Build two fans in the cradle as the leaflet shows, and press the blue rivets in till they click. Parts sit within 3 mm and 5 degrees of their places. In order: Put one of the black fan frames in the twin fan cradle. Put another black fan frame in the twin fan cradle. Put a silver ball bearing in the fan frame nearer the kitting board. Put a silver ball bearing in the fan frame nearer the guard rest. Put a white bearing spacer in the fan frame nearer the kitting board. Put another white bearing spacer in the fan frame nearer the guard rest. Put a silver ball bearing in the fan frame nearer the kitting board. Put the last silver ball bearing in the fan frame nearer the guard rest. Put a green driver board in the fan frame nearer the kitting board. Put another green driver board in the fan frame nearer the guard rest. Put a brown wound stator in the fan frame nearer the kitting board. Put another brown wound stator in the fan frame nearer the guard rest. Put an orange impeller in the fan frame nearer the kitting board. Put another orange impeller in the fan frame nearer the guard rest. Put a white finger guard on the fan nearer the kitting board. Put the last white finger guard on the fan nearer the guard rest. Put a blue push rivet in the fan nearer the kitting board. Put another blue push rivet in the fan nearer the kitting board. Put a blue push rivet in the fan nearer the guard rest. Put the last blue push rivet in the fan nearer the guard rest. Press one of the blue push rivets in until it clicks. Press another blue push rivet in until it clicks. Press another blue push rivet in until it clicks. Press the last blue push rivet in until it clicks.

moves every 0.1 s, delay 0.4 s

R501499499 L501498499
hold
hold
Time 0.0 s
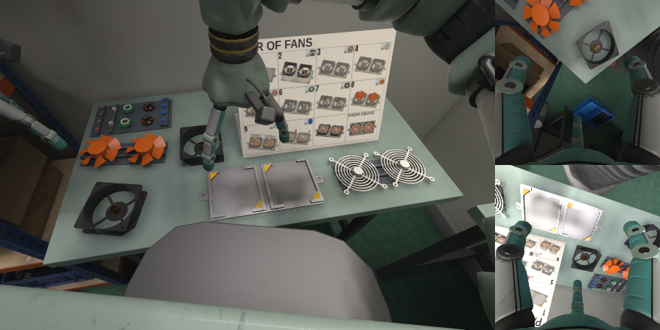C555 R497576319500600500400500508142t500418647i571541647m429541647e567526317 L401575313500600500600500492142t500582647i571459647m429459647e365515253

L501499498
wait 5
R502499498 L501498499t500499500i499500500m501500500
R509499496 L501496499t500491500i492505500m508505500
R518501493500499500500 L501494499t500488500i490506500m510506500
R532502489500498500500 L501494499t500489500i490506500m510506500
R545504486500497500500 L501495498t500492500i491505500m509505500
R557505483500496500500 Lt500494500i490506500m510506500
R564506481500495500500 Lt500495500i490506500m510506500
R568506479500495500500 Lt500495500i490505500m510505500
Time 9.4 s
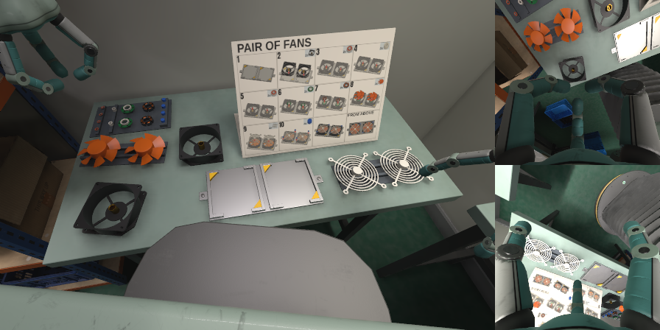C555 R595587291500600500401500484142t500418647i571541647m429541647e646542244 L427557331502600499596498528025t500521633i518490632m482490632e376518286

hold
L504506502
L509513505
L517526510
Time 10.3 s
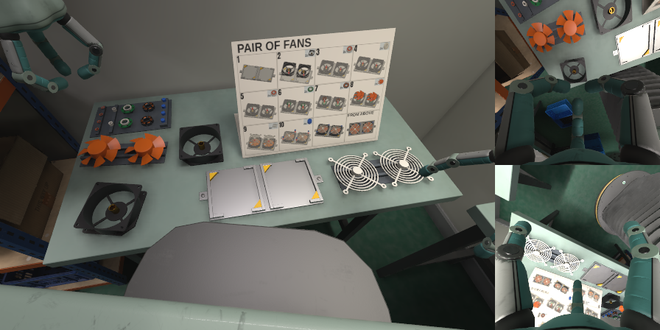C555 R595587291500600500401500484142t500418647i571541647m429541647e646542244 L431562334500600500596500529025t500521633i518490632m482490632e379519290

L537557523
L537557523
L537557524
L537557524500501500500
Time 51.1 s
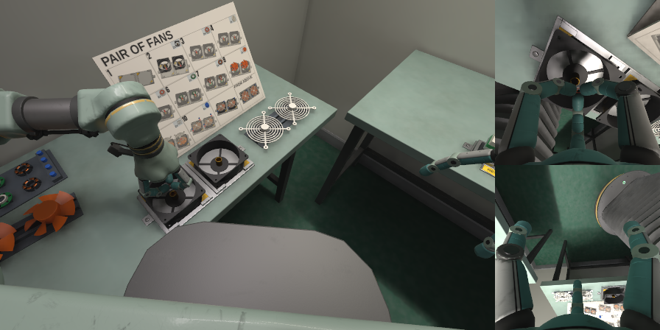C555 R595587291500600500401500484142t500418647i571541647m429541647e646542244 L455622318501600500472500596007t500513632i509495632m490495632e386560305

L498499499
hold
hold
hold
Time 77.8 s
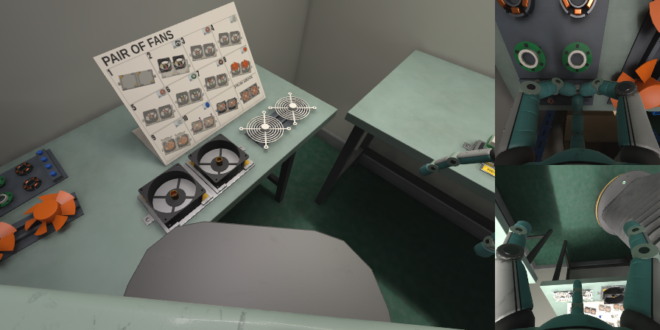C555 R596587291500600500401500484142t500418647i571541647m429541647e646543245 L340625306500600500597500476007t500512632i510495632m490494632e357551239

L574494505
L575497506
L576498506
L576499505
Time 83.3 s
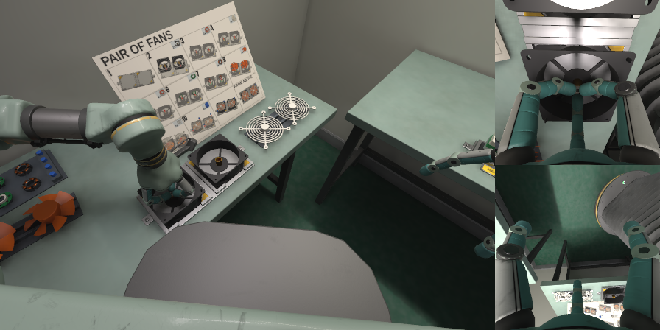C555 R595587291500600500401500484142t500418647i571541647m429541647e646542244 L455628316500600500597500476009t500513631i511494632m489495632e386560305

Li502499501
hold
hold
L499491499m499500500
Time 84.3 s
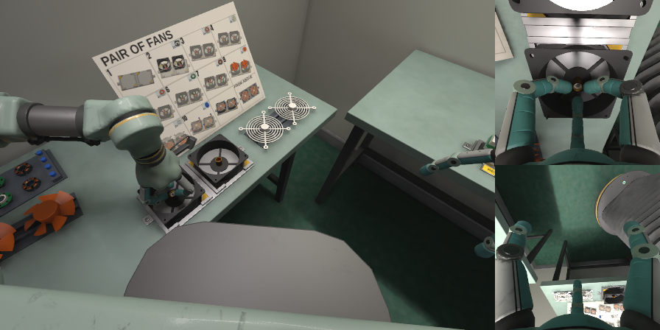C555 R595587291500600500401500484142t500418647i571541647m429541647e646542244 L454625316500600500597500476021t500519633i516491633m484491633e385558304

L427496500
L426498500
L426499500
L425499499
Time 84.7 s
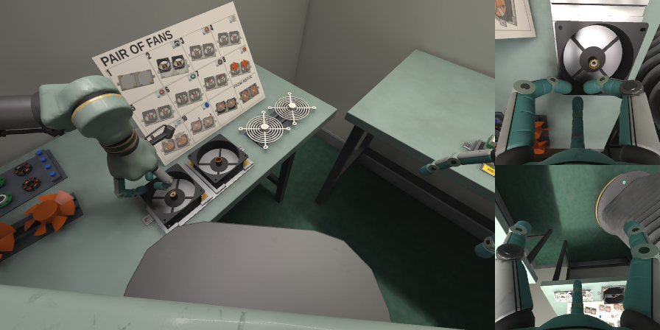C555 R595587291500600500401500484142t500418647i571541647m429541647e646542244 L439618316500600500597500476021t500519633i516491633m484491633e373552292

L425499499
L425499499
L426499500
L426499500
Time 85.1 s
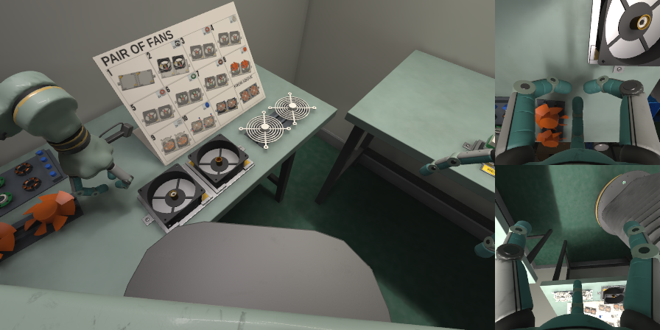C555 R596587291500600500401500484142t500418647i571541647m429541647e646542244 L417618317500600500597499476021t500519632i516491633m484491633e363551272

L426499500
L426499499
L426499499
L426498500
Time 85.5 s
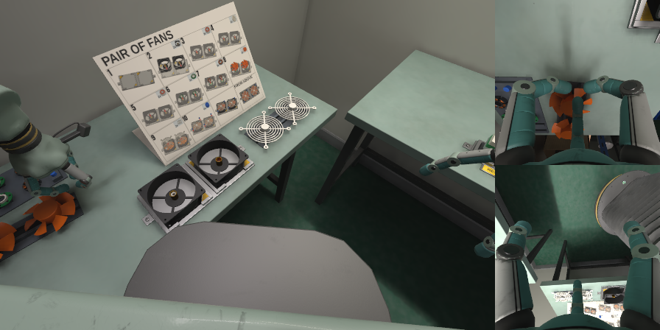C555 R596587291500600500401500484142t500418647i571541647m429541647e646542244 L394618317501600500597499476021t500519632i516491633m484491633e358551257

L426498500
L426499500
L426499499
L426500499
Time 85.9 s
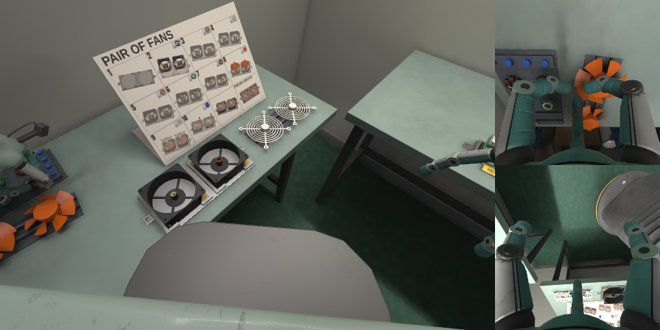C555 R596587291500600500401500484142t500418647i571541647m429541647e646542244 L372618318501600500597499476021t500519632i516491633m484491633e357550249

L428502499
L433507500
L442512500
L458517500
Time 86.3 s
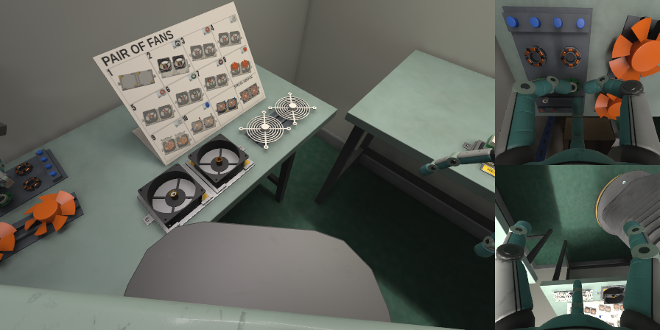C555 R596587291500600500401500484142t500418647i571541647m429541647e646542244 L349618318501600500597499476021t500519632i516491633m484491633e357550248

L473518499
L486514499
hold
hold
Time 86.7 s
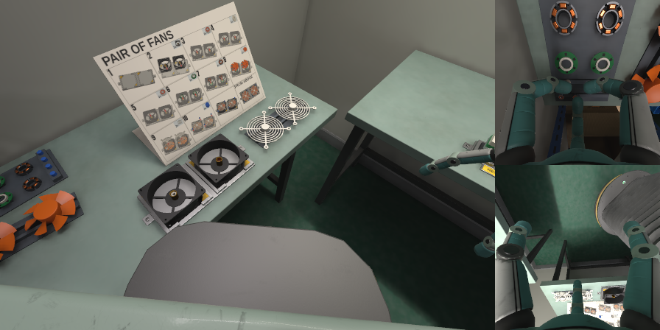C555 R596587291500600500401500484142t500418647i571541647m429541647e646542244 L329622318501600500597499476021t500519632i516491633m484491633e358551254

hold
hold
hold
hold
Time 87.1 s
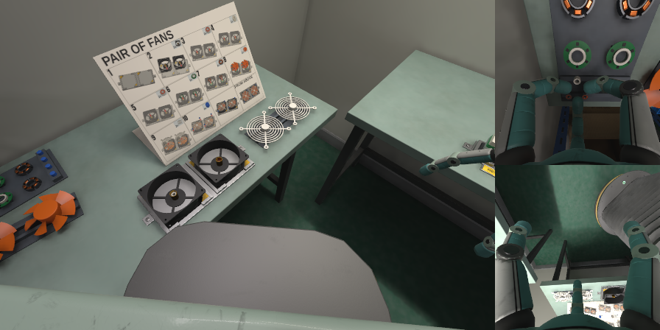C555 R596587291500600500401500484142t500418647i571541647m429541647e646542244 L327625318500600500597500476021t500519632i516491633m484491633e359552256

L502498499
L502497499
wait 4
L501504499
L501510499
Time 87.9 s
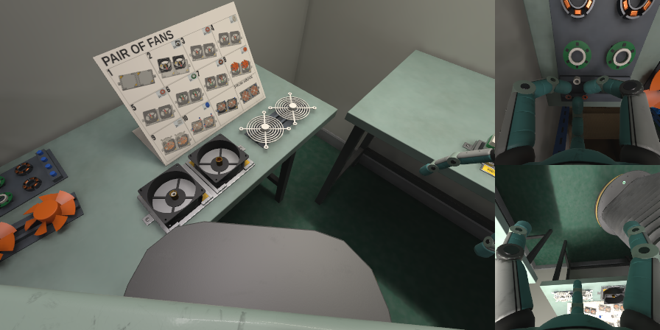C555 R596587291500600500401500484142t500418647i571541647m429541647e646542244 L327625318500600500597500476021t500519632i516491633m484491633e358552256

L501515499
L501515499
L501513499
L501510499
L501506499
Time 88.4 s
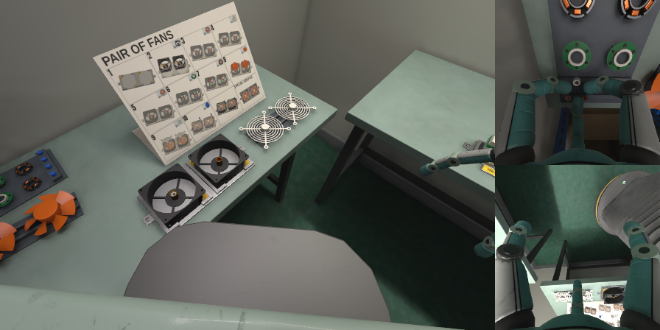C555 R596587291500600500401500484142t500418647i571541647m429541647e646542244 L327628318500600500597500476021t500519632i516491633m484491633e359552257

L501503499
hold
hold
hold
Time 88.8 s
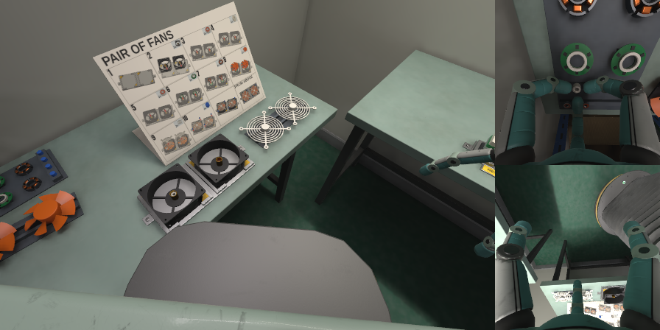C555 R596587291500600500401500484142t500418647i571541647m429541647e646542244 L327631318500600500597500476021t500519632i516491633m484491633e359553258

Lt500496500i496503500m504502500
Lt500495500
Lt500495500i496503500m505502500
Lt500496500i495503500m505502500
Lt500496500i495503500m505503500
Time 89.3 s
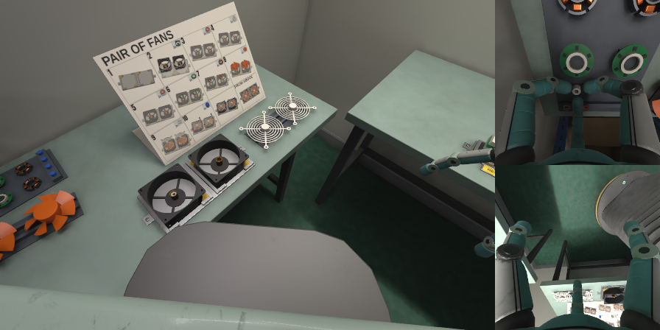C555 R596587291500600500401500484142t500418647i571541647m429541647e646542244 L327632318500600500597500476017t500517633i514492633m485492633e359553258

Lt500501500i499500499m501501499
Lt500499498i496502496m504502496
Lt500496496i493504494m507504494
Lt500494496i492505494m508504494
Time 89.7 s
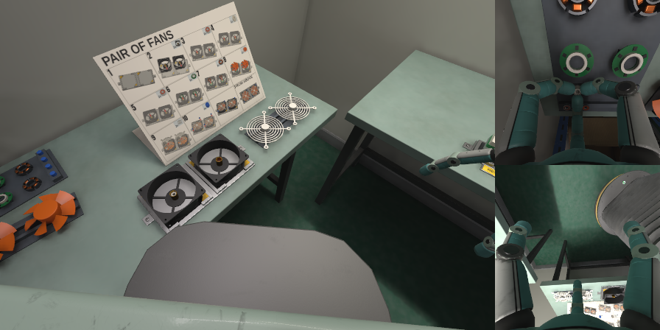C555 R596587291500600500401500484142t500418647i571541647m429541647e646542244 L327632318500600500597500476009t500513633i511494634m489493633e359553258

Lt500497498i496502498m504503498
Lt500496498i496503497
Li495503497m505504497
Lt500495497i494504496m505504496
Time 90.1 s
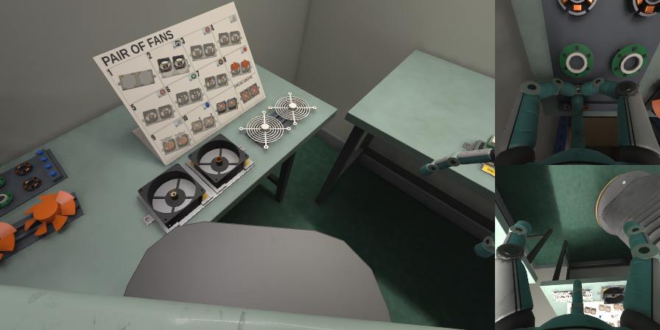C555 R596587291500600500401500484142t500418647i571541647m429541647e646542244 L327632318500600500597500476007t500513632i510495632m490494631e359553258

hold
Lt500494496i493504495m506505495
hold
L501498499
hold
L501496499
L500493499
L500486499
L500477499
L501464499
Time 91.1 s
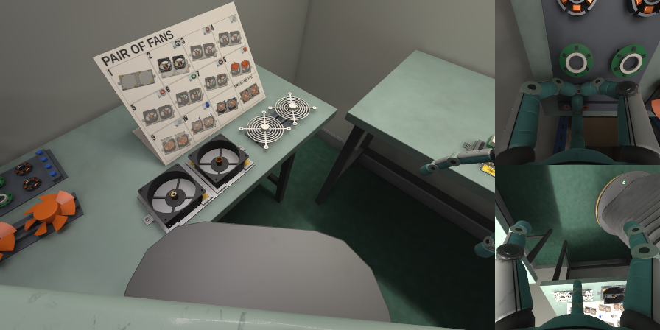C555 R596587291500600500401500484142t500418647i571541647m429541647e646542244 L327632318500600500597500476007t500513632i510495632m491494632e359553258

L503453499
L513447501
L526448503
L543460506
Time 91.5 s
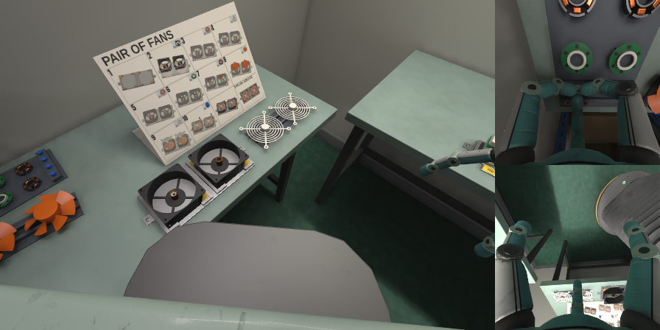C555 R596587291500600500401500484142t500418647i571541647m429541647e646542244 L327625318500600500597500476007t500513632i510495632m491494632e359552256

L557474508
L568487509
L572494510
L574497510i493505495m506506495
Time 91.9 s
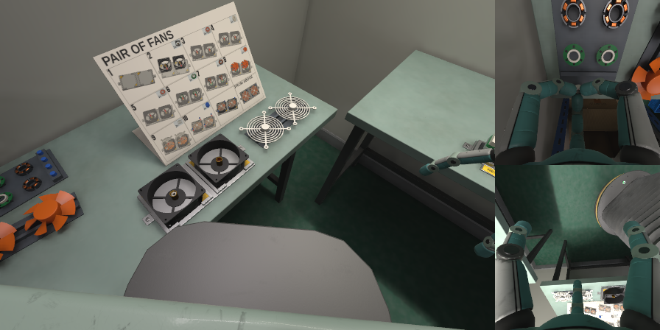C555 R596587291500600500401500484142t500418647i571541647m429541647e646542244 L335611319500600500597500476007t500513632i510495632m491494632e358550253

L574498510
L574499510
L574499510
L574498511
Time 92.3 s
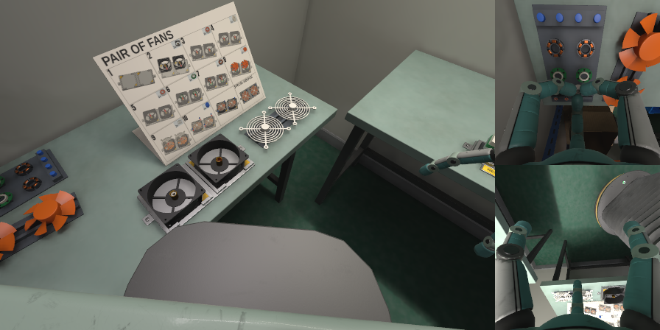C555 R596587291500600500401500484142t500418647i571541647m429541647e646542244 L353609322499600500597501476007t500513632i510495632m490494632e358549252

L574498511
Re500500500 L574498510e510501537
L573499510
L573499510
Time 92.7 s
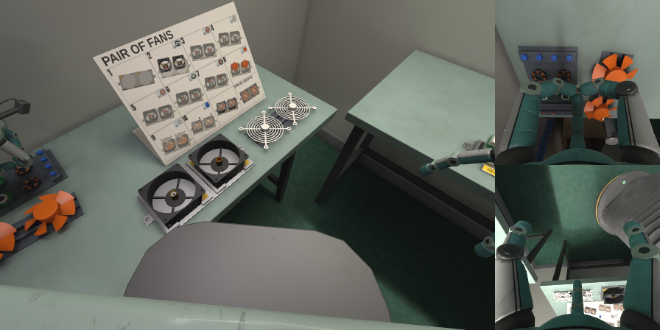C555 R596587291500600500401500484142t500418647i571541647m429541647e646542244 L376609326500600500597500476007t500513632i509495632m490495632e359550257

L573499510
L573499510
L574498510
L574498511
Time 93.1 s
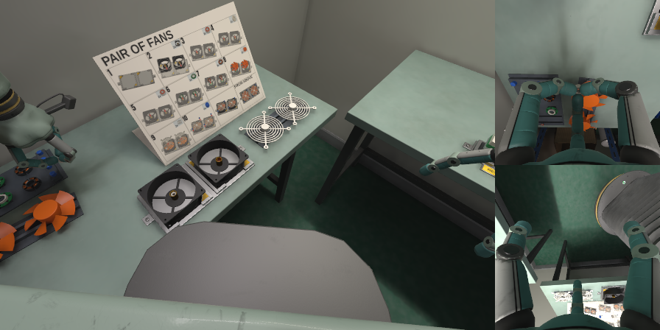C555 R596587291500600500401500484142t500418647i571541647m429541647e646542244 L398609329500600500597500476007t500513632i509495632m490495632e362551269

L574498511
L573499510
L573499510
L573499510
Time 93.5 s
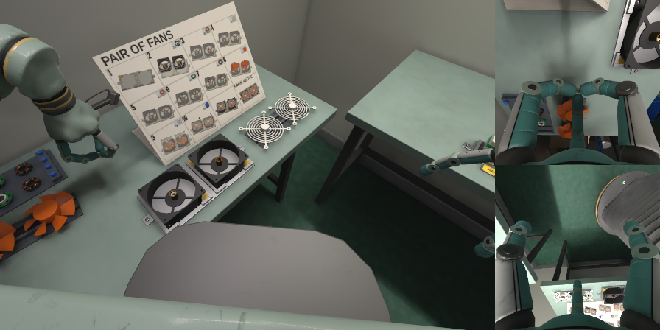C555 R596587291500600500401500484142t500418647i571541647m429541647e646542244 L420608333500600500597500476007t500513632i509495632m490495632e369552285

L573499510t500493495i494505495m505506495
L573499510
L573500510
L572503510
